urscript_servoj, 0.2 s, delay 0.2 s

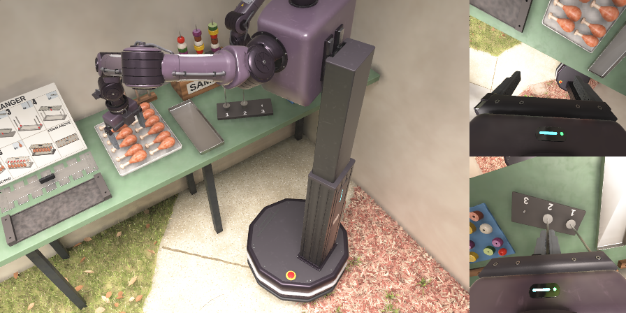R joints 93 31 -123 110 -59 -9 -164, 389 -123 156, 0 0 -100, 50 86 0, 5. L joints -39 122 17 100 -59 19 121, 452 431 289, 0 0 -100, 0 -100 0, 110. Torso joints 947. Base. Camera -452 927 1245, 43 -49 -76, -80 -60 -7
servoj([1.6148, 0.5391, -2.1473, 1.9184, -1.0312, -0.1493, -2.8569]) # right
rq_move(243) # right
servoj([-0.6870, 2.1277, 0.2942, 1.7421, -1.0341, 0.3379, 2.1091]) # left
rq_move(0) # left
set_torso([0.947])
set_base([0.000, 0.000, 0.0000])

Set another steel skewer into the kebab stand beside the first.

servoj([1.5431, 0.5850, -2.0498, 1.9123, -1.1015, -0.1819, -2.2795]) # right
rq_move(255) # right
servoj([-0.6891, 2.1291, 0.2952, 1.7416, -1.0333, 0.3379, 2.1103]) # left
set_base([0.000, 0.000, -0.0001])
